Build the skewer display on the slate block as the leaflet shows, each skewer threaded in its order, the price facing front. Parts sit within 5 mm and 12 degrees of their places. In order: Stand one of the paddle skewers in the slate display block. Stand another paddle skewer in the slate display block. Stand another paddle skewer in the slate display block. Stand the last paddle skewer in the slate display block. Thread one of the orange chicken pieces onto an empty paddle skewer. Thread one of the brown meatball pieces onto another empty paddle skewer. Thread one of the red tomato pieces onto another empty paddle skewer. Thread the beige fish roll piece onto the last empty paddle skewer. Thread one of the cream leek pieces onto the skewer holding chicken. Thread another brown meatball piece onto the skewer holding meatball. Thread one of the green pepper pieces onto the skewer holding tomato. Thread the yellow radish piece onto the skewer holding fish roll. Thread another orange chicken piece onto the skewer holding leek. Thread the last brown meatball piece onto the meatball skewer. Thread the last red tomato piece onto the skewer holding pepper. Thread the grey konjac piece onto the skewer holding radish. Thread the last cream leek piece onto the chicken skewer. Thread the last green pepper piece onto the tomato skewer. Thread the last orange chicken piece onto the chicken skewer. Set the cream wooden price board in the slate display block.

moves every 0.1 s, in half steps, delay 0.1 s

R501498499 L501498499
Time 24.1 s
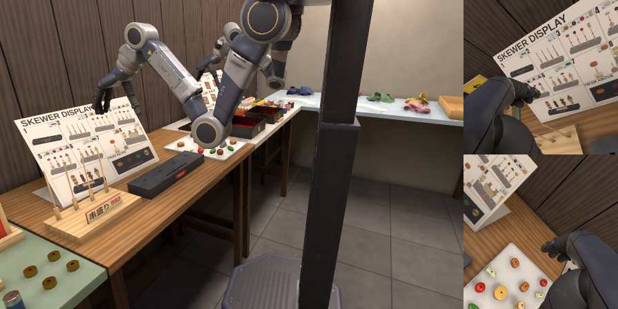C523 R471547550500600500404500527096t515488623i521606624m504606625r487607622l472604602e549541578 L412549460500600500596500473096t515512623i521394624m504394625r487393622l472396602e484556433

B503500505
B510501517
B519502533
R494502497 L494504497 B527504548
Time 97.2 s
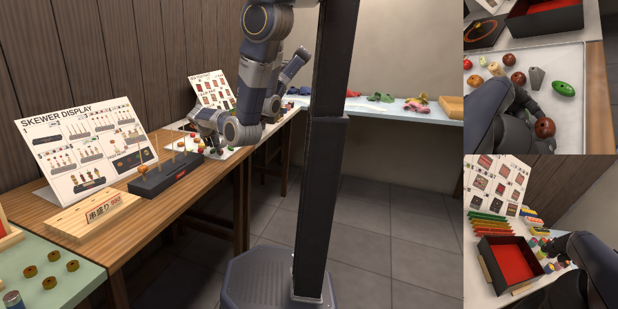C523 R562558625491594533476466591096t515488623i521606624m504606625r487607622l472604602e535564540 L483616540531595501504500400013t515473624i515433626m507457574r490459566l479461559e504562447

L500500497t500495498i501507497m500500498r500500498l500500498
Lt501492497i502510496m500500497r500500497
Lt501491498i501508498m500500497l501500497
Lt501490498i501508499m500500497r500500497
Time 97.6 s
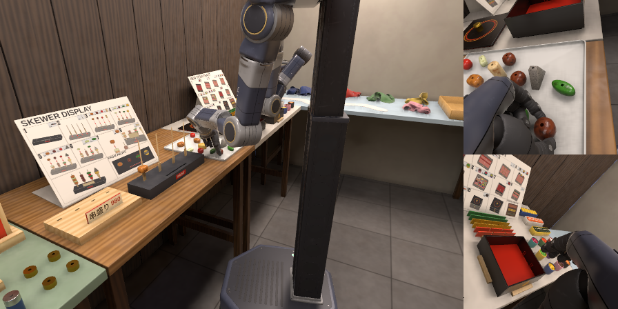C523 R562558625491594533476466591096t515488623i521606624m504606625r487607622l472604602e535564540 L483616540531595501504500400012t515473624i516435624m507457571r490460563l479461557e505562447

Lm500500497r500500497l501499498
Li501510498m500500497l500500498
Lm500500497r500500497l500500498
hold
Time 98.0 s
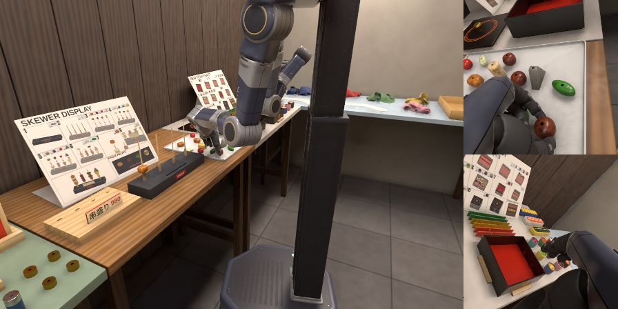C523 R562558625491594533476466591096t515488623i521606624m504606625r487607622l472604602e535564540 L483616540531595501504500400012t515472624i516434625m507457567r490460560l479460554e505562447

Li501510497m500500497r500499497l500499498
hold
L501498499
L501486499t501490498m500499498r500499498l500499499
L500470497500498500500
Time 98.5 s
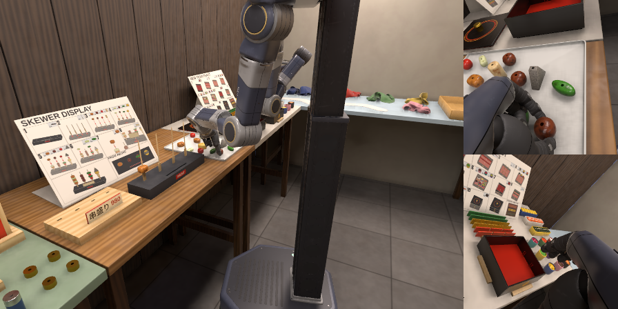C523 R562558625491594533476466591096t515488623i521606624m504606625r487607622l472604602e535564540 L483615540531595501504500400012t515473624i515435625m507456564r490459557l479459552e505562447

L500454494500492500500
L497444489500486500500r499499499l500499499
L493440482500476500500
L488444473500466500500
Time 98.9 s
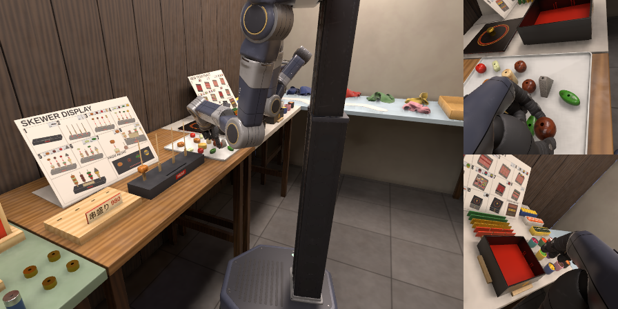C523 R562558625491594533476466591096t515488623i521606624m504606625r487607622l472604602e535564540 L482604538530595505516500401013t515473624i515435625m507456563r490458556l478458551e508563444

L483450466500464500500
L481454463500464500500
L479456459500462500500
L476458456500462500500
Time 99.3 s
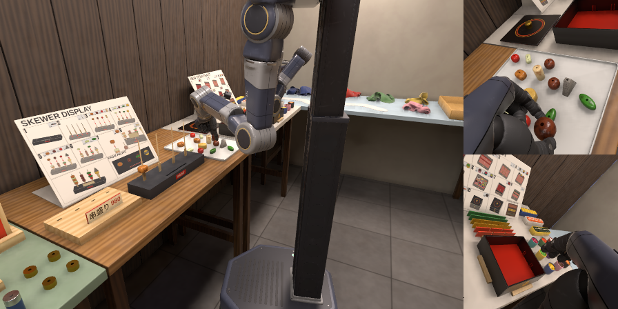C523 R562558625491594533476466591096t515488623i521606624m504606625r487607622l472604602e535564540 L478593531528595514543500410013t515473624i515435625m507456563r489457556l478458551e516564438

L474460456500464500500
L472464454500464500500
L471466453499464499500
L468466450499464499500
